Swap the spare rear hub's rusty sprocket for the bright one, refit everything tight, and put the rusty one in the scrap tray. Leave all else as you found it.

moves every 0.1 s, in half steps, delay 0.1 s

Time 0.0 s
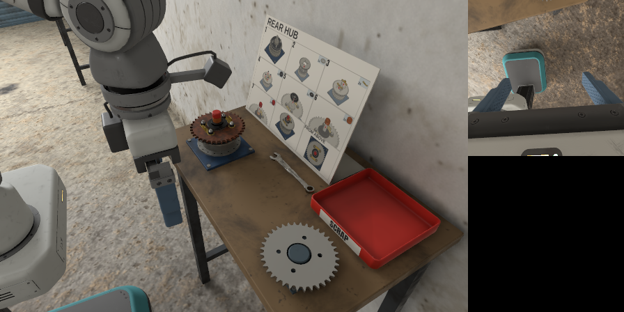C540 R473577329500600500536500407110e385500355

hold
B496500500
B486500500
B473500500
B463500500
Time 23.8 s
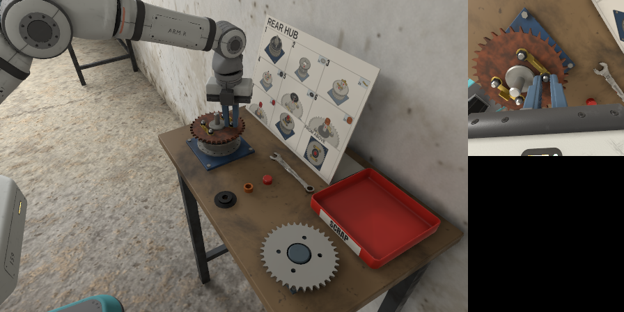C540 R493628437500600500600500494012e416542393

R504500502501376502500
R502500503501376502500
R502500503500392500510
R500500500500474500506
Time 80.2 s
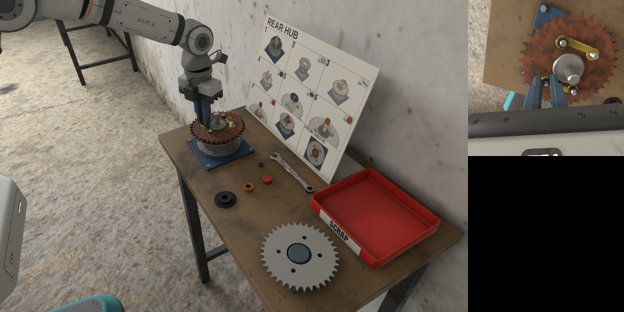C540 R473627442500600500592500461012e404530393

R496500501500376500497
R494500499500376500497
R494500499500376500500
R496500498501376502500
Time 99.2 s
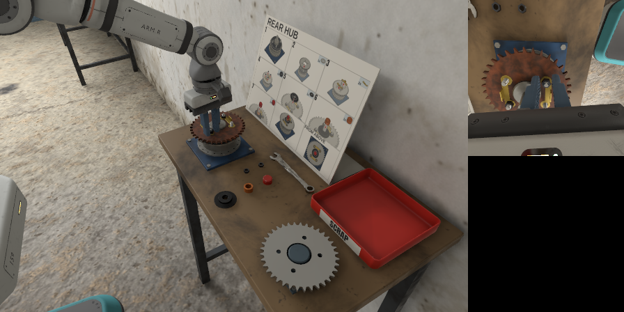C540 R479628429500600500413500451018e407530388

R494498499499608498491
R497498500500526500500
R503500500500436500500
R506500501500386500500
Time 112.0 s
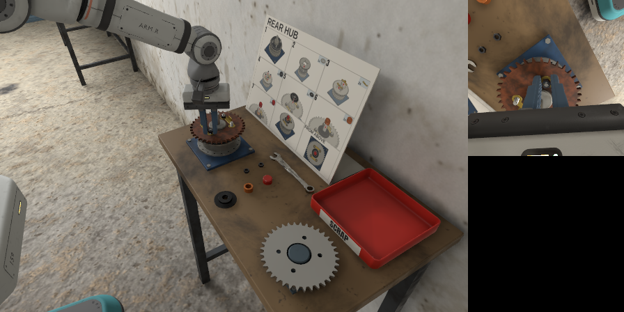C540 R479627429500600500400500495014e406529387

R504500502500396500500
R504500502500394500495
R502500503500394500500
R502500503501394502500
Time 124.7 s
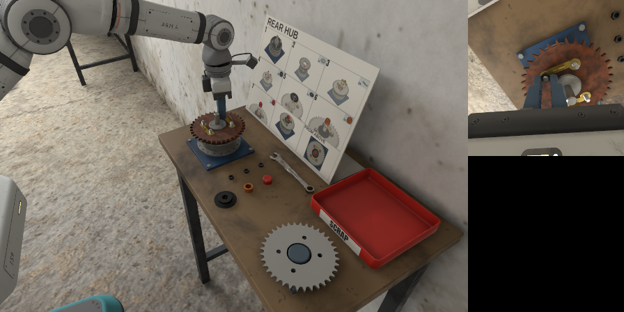C540 R486628448500600500535500406013e413542398

R500500503500564500500
R498500504500614500500
R499500506500624500500
R501500504500624500500
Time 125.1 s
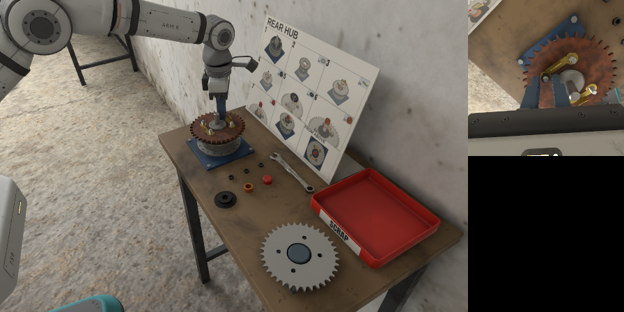C540 R486628449500600500483500401018e413543398

R502500503500624500500
R504500502500624500500
R504500502498624501500
R504500502498624501500
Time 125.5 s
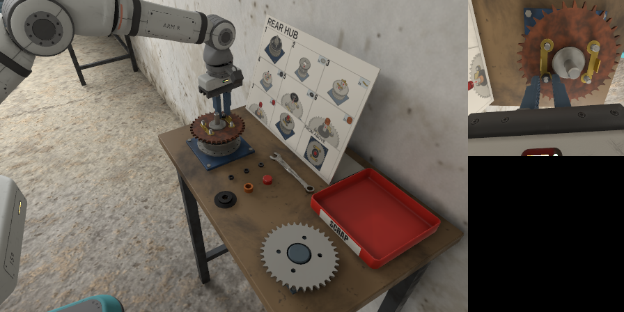C540 R487628450500600500408500461018e413544399

R503498500499608498491
R500498500499526498500
R497498500500436500500
R497498500501386502500
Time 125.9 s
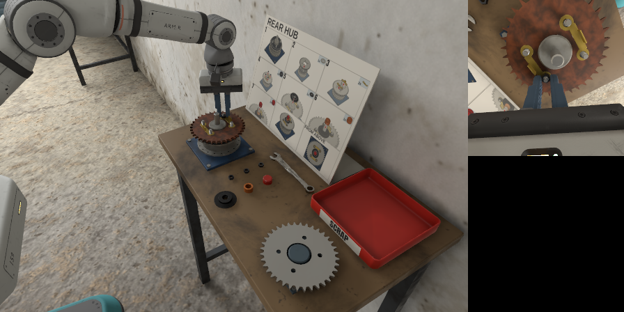C540 R487628450500600500400500492013e413544399

R496498498503376500500
R496498498502374499500
R498498497500374500500
R498498497500376500500
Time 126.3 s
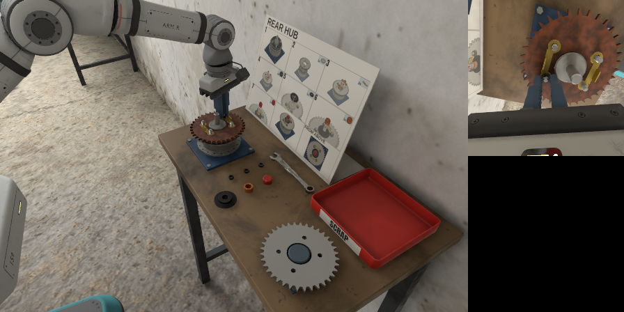C540 R486628449500600500452500412012e413543399

R499500496500376500500
R499500496500376500500
R499500496500392500510
R500500500500474500506
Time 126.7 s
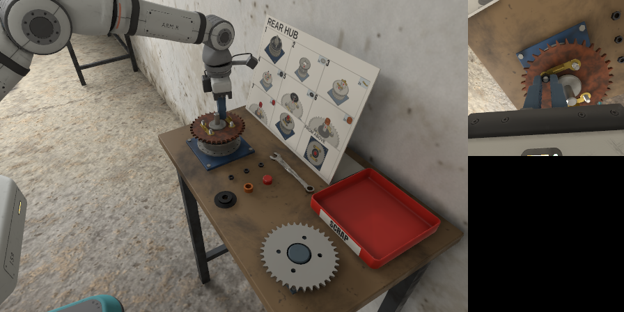C540 R486628448500600500527500404012e413542398

R500500503500566500500
R500500503500614500500
R500500503500624500500
R501500504500624500500
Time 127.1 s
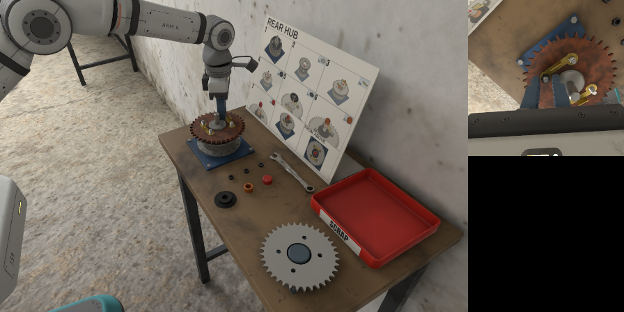C540 R486628449500600500473500404018e413543398

R502500506500624500500
R502500503500624500500
R504500502500624500500
R504500502500624500500
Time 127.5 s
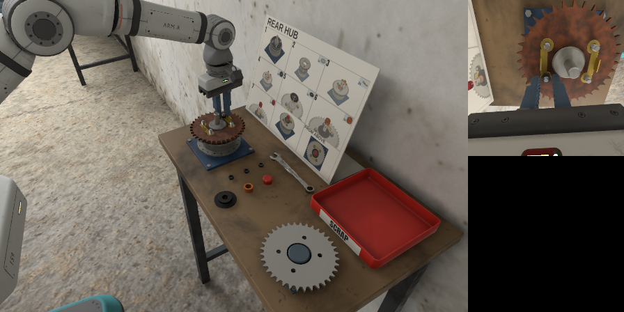C540 R487628450500600500413500451018e413543399

R503498500500608500491
R500498500500526500500
R497498500500436500500
R496498498500386500500
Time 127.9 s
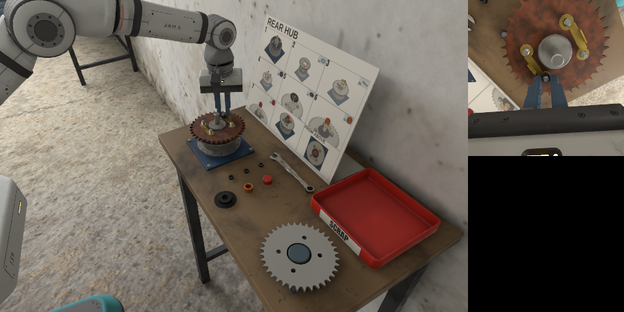C540 R487628450500600500400500492013e413544399

R496498498500376500500
R498500497500376500497
R498500497500376500497
R499500496500376500497
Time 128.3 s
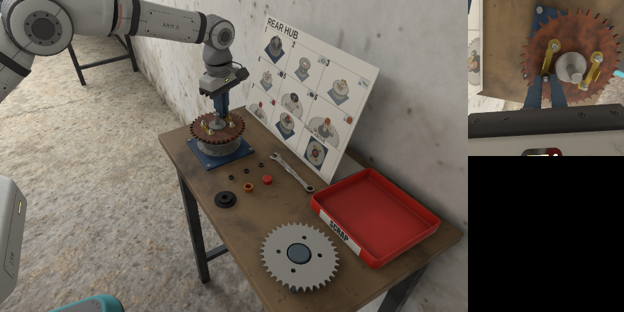C540 R486628449500600500452500412012e413543399

R499500496500376500500
R501500494501376502500
R502500496501392502506
R502500499500474500500
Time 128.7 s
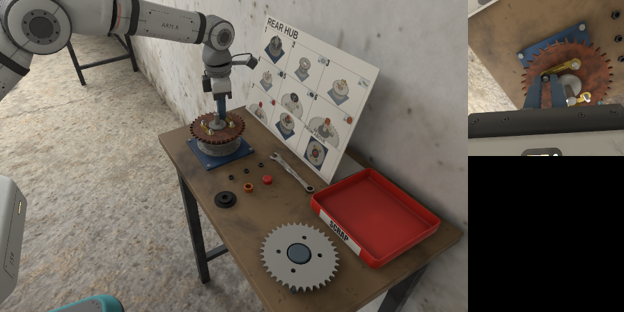C540 R486628448500600500527500404012e413542398

R500500503499564498500
R498500504500614500500
R499500506500624500500
R502500503500624500500
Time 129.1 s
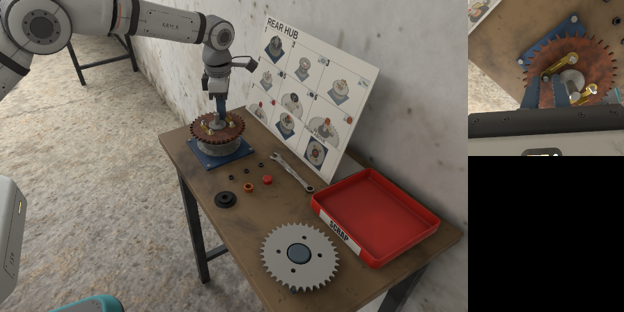C540 R486628449500600500472500404018e413543399

R502500503500624500500
R502500503500624500500
R504500502500624500500
R504500502498624501500
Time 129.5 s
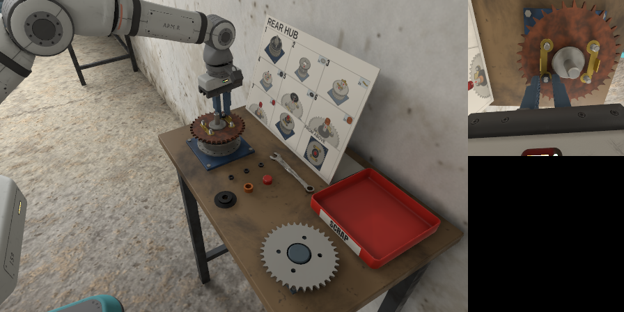C540 R487628450500600500413500451018e413543399

R503498500498616501500
R503498500499576498500
hold
hold
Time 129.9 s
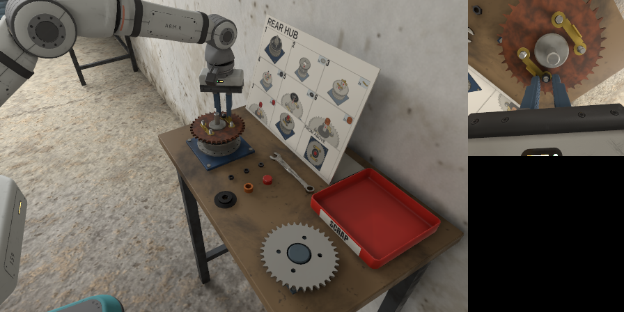C540 R487628450500600500401500516018e414544399

hold
R497500500501450502491
R496500498501400502500
R496500498500378500500
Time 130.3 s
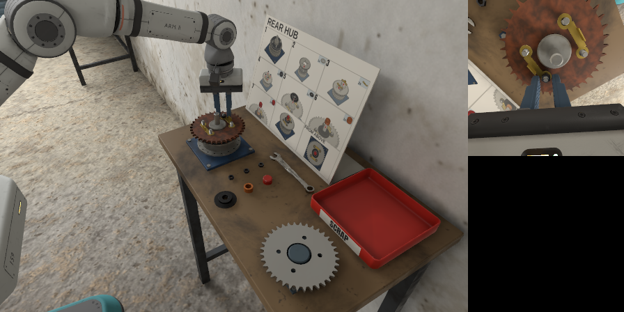C540 R487628450500600500400500493018e413544399

R496500498500376500500
R498500497500376500500
R498500497502376499500
R498500497500376500495
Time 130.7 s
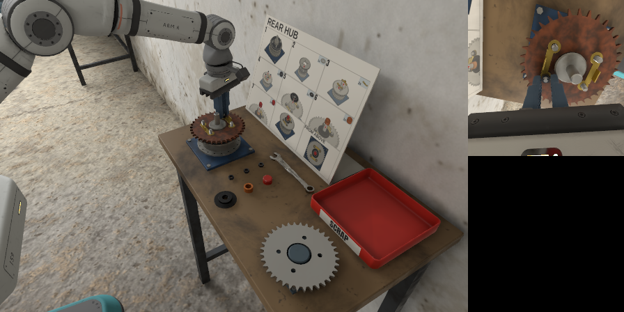C540 R486628449500600500452500412014e413543399

R499500496500376500500
R499500496501376502500
R501500494501392502510
R500500497500474500505
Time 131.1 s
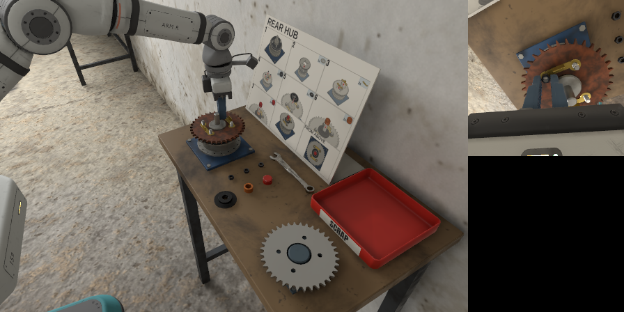C540 R486628448500600500527500404014e413542398

R500500503500566500500
R499500506500614500500
R499500506500624500500
R501500504500624500500
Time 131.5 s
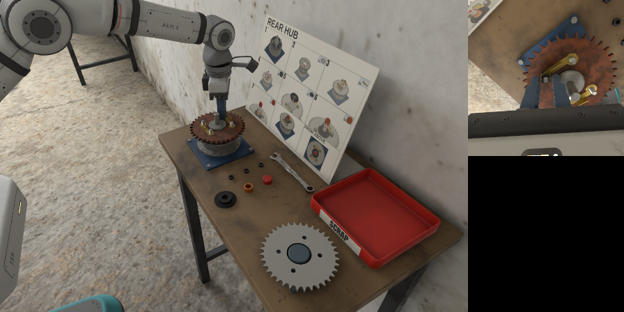C540 R486628449500600500473500404019e413543398

R501500504500624500500
R502500503498624501500
R504500502498624501500
R506500501500624500500
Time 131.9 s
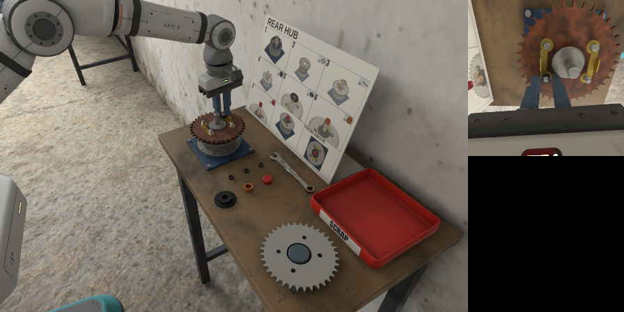C540 R487628450500600500408500461019e413544399

R504498499499608498491
R500498500500526500500
R496500501500436500500
R494500499502386499500
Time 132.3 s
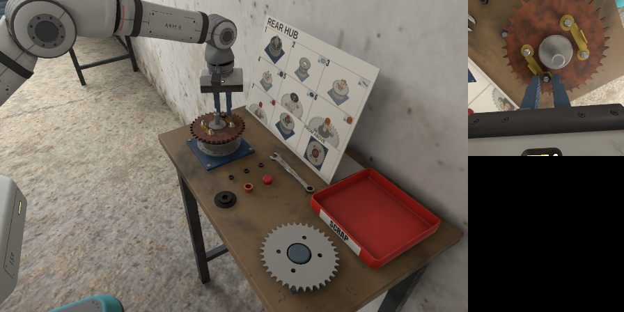C540 R487628450500600500402500482014e413544399

R498500497502376499500
R498500497500376500500
R499500496500376500495
R499500496500376500500
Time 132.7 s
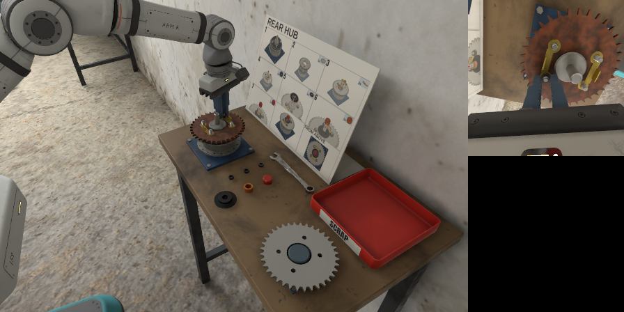C540 R486628449500600500443500418014e413543399

R501500494500376500500
R501500494500376500500
R502500496500392500510
R502500499500474500505
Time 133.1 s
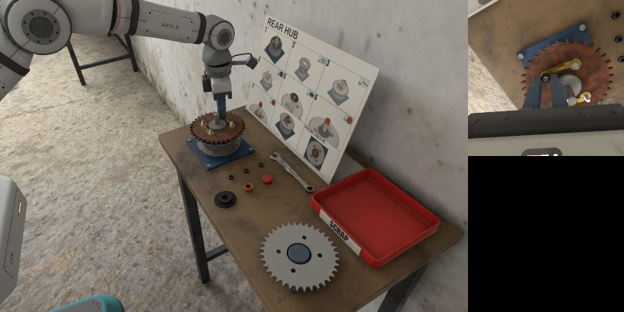C540 R486628448500600500527500404014e413542398

R501500502500564500500
R499500506500614500500
R499500506499624498500
R501500504499624498500
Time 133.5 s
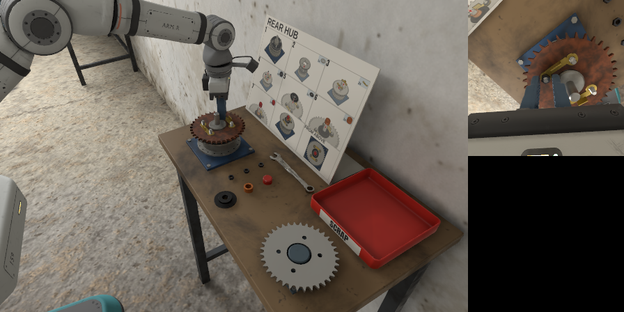C540 R486628449500600500484500401019e413543398

R502500503500624500500
R502500503500626500500
R504500502500626500500
R504500502500624500500
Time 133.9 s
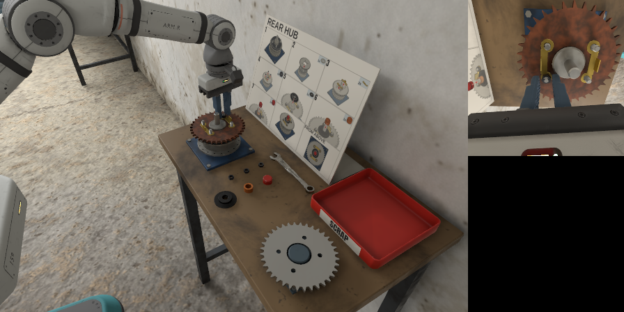C540 R487628450500600500408500462019e413544399

R503498500500608500491
R500498500500524500500
R497498500500434500500
R496498498500386500500
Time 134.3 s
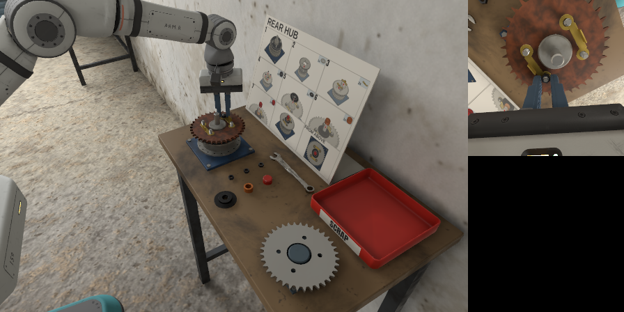C540 R487628450500600500402500482013e413544399

R498498497500376500500
R498498497500376500497
R499498496501376502497
R499500496501376502497
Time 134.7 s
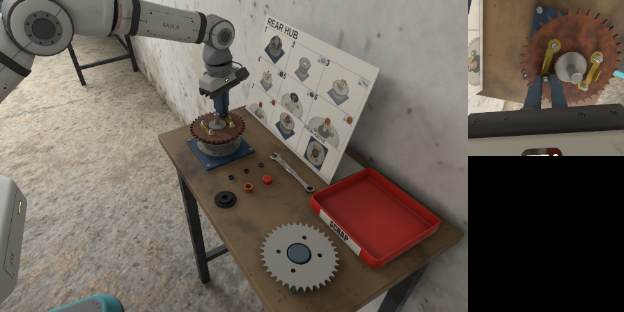C540 R486628449500600500442500418012e413543399

R501500494502376499497
R501500494502376499497
R502500496500392500506
R502500499500474500500
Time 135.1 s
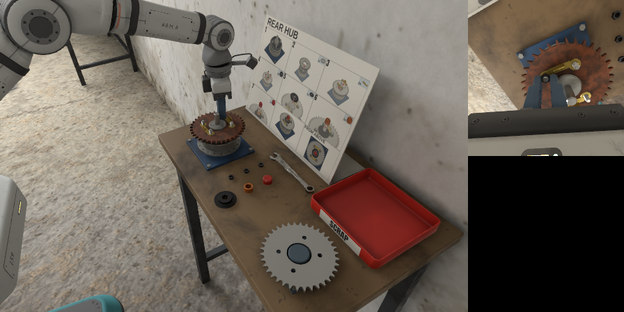C540 R486628448500600500527500404012e413542398

R501500502500564500500
R498500504500614500500
R499500506500624500500
R501500504500624500500
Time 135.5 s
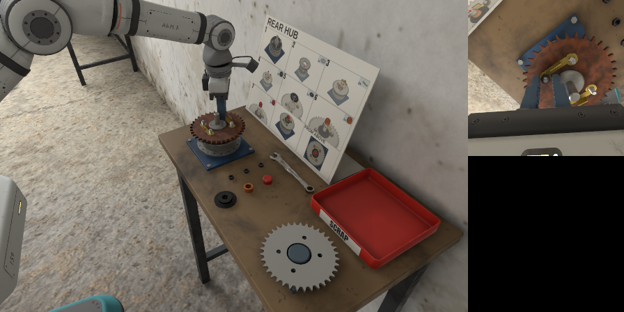C540 R486628449500600500484500401018e413543398

R502500503500624500500
R502500503498624501500
R502500503498626501500
R504500502500626500500
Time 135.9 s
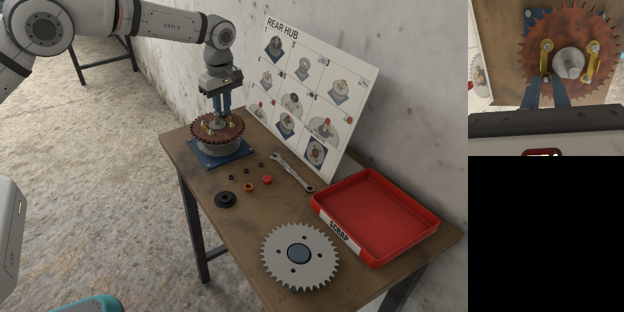C540 R487628450500600500413500451018e413544399

R504498499499608498491
R502498499500524500500
R497500500500434500500
R497500500502386499500
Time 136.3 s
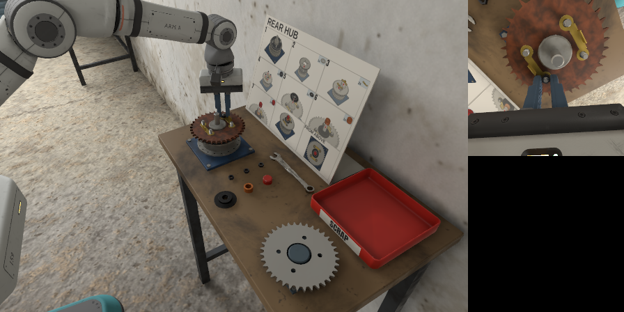C540 R487628450500600500400500493013e414544399

R496500498502376499500
R496500498500374500497
R498500497500374500497
R498500497500376500497
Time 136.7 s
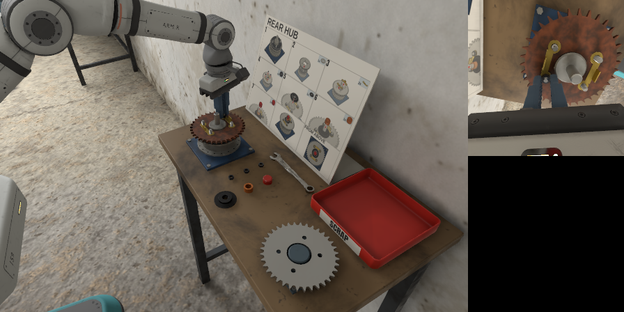C540 R486628449500600500443500418012e413543399

R499500496500376500505
R499500496500376500500
R499500496500392500510
R499500498500474500506
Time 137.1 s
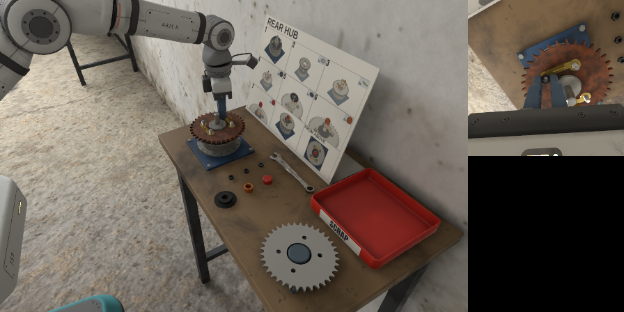C540 R486628448500600500535500406012e412542398

R498500501500566500500
R501500504500614500500
R501498504500624500500
R501498504500624500500
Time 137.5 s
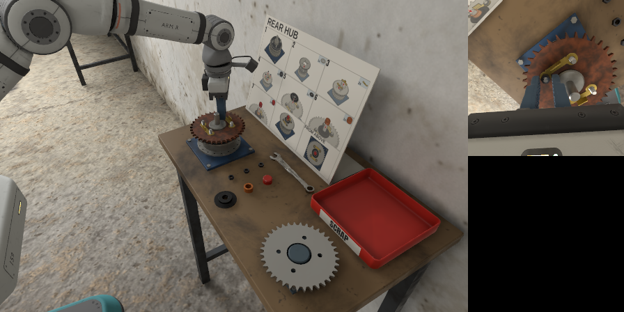C540 R486628449500600500473500404018e413543398

R501498504500624500500
R504500505500624500500
R504502502500624500500
R503500500500624500500
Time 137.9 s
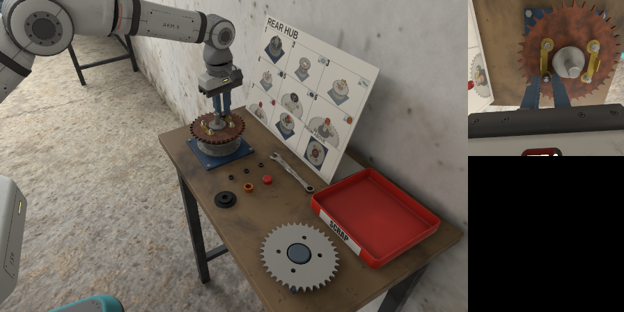C540 R487628450500600500408500461018e413544399

R504498499500616500500
R503500500500576500500
hold
hold
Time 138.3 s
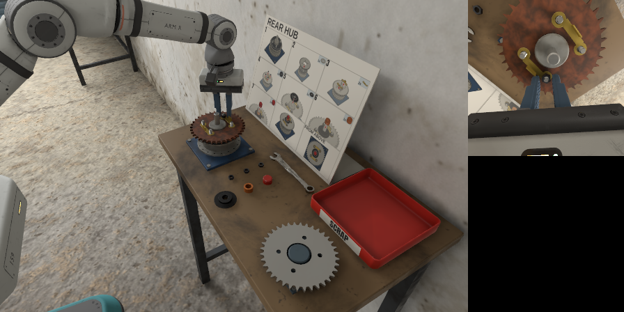C540 R487628450500600500401500516018e413544399

R500498500500500500500
hold
hold
R497500500500450500491
R496498498500400500500
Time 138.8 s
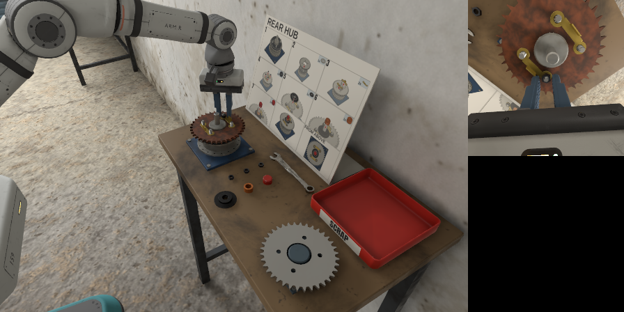C540 R487628450500600500401500513018e414544399

R494498499500378500500
R496498498500376500500
R498498497501376502500
R498498497501376502496
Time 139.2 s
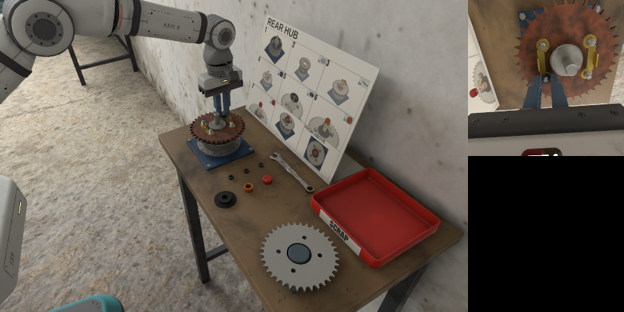C540 R486628449500600500419500442014e413543399

R499498496502376499504
R499498496502376499500
R501498494500376500500
R501498494500392500510
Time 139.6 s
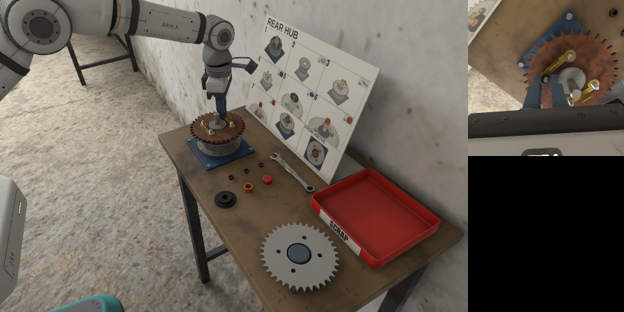C540 R486628449500600500495500400013e413542398

R500498497500474500505
R498498501500564500500
R499500506500614500500
R499500506500624500500
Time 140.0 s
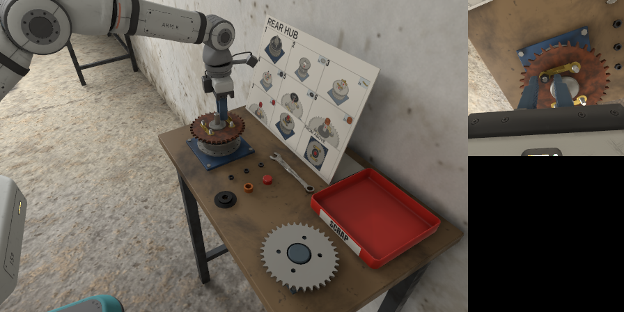C540 R486628448500600500506500400018e413542398

R501500504498624501500
R502500503498624501500
R502500503500624500500
R504500502499624498500
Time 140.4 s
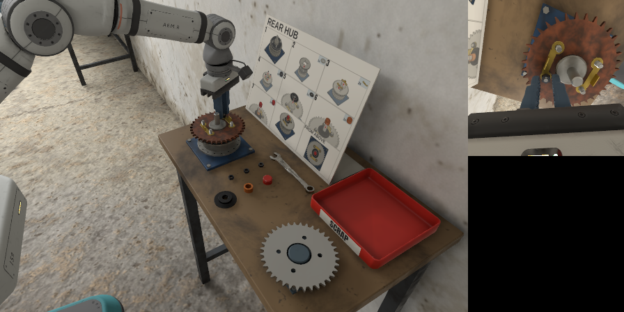C540 R486628449500600500434500425018e413543399

R504500502499624498500
R504500502500608500491
R500500500500526500500
R496498498500436500500
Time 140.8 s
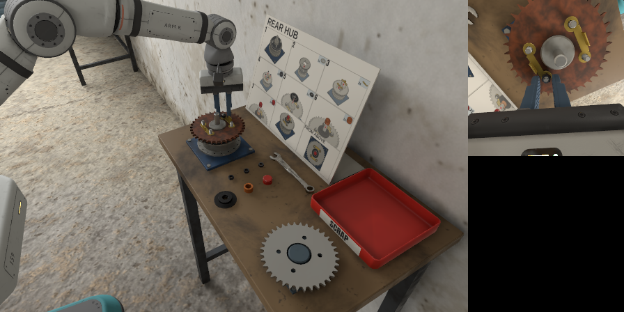C540 R487628450500600500400500505017e413544399

R496500498500386500500
R496500498500376500500
R498500497500376500500
R498500497501376502500
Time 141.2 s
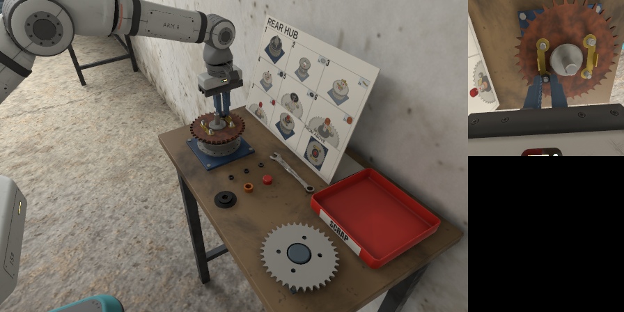C540 R486628450500600500419500442013e413543399

R499500496501376502500
R499500496500376500500
R501500494502376499500
R501500494500392500510
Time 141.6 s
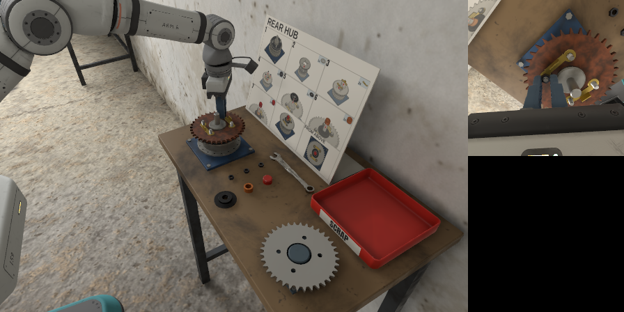C540 R486628449500600500494500400012e413543398

R502500499500474500506
R501500502500564500500
R501500504500614500500
R499498506500624500500
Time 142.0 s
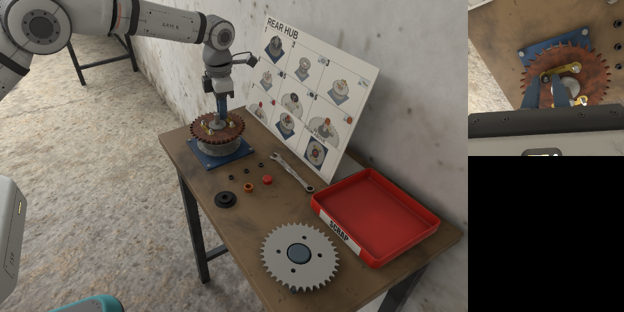C540 R486628448500600500517500401018e413542398

R501498504500624500500
R502500503500624500500
R502500503498624501500
R502500503498624501500
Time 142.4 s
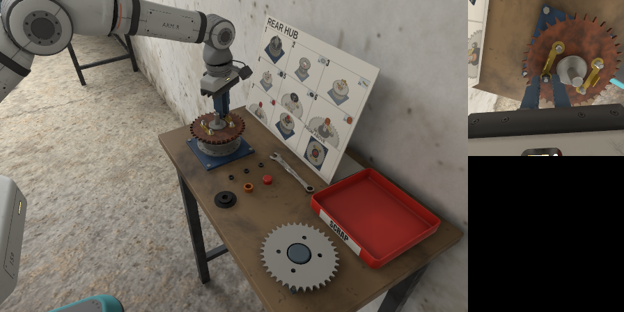C540 R487627449500600501434501425018e413543399

R504500502499624498500
R504500499499608498491
R500498500500526500500
R497498500500436500500
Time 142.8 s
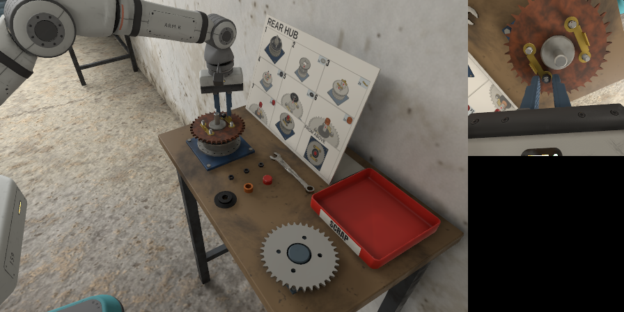C540 R487628450500600500400500505016e413544399

R496498498502386499500
R496500498500376500500
R498500497500376500497
R498500497501374502497
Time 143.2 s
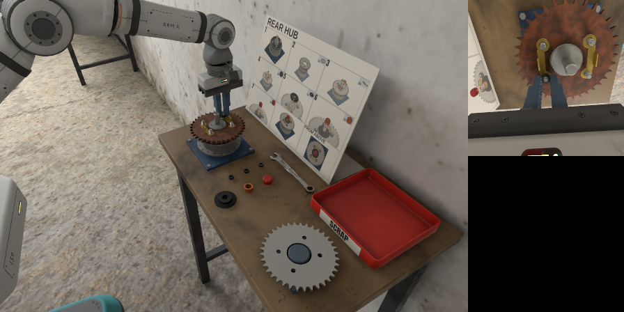C540 R486627450500600500419500442013e413543399

R499500496501374502497
R499500496500376500505
R501500494500376500500
R501500494500392500510
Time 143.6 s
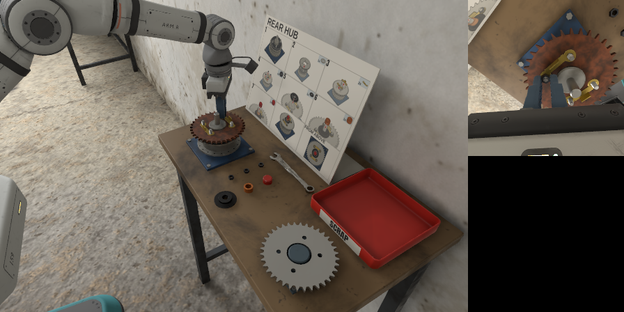C540 R486627449500600500495500400012e413543398

R502500499500476500506
R500500503500566500500
R499498506500614500500
R499498506500624500500
